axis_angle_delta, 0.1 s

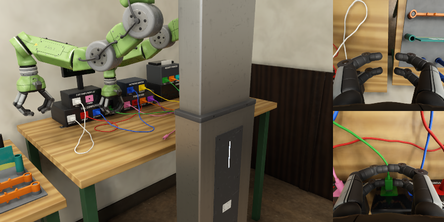R 521 28 29, 0 0 -100, -2 100 0, 0, tips 17 -5 129, 18 4 128, -18 14 129, -18 -14 129. L 403 416 145, 0 0 -100, -1 100 0, 25, tips 19 20 131, 18 -20 131, -18 -20 130, -18 20 131. Base. Camera -698 703 477, 73 -61 -31, -65 -76 -2

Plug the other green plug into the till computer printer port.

right position: 0.6 0.0 0.1; thumb: 0.1 2.3 -2.2; index: 0.0 -3.4 -3.5; middle: 0.0 -3.6 -3.5; ring: 0.0 3.7 -3.6
left position: 0.1 0.0 0.0; rotation: 0.93 0.36 -0.02 0.1; gripper: 2.4; thumb: 0.0 0.0 0.0; index: 0.0 0.0 0.0; middle: 0.0 0.0 0.0; ring: 0.0 0.0 0.0
base: 0.0 0.0 0.0
